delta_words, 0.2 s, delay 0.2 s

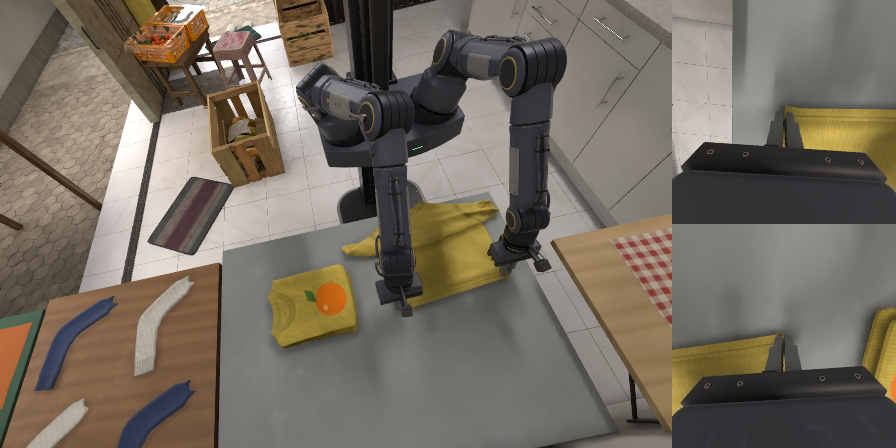R 54 888 261, 4 98 -17, -98 0 -20, 3. L 355 888 348, 3 98 -18, -98 -1 -20, 3. Base. Camera 911, -12 85 52, 99 14 0

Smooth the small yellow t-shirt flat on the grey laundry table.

R right 2 up 7 near 21 tipnear 5 tipright 1 close 1 L right 2 up 8 near 28 tipnear 4 tipright 1 close 3
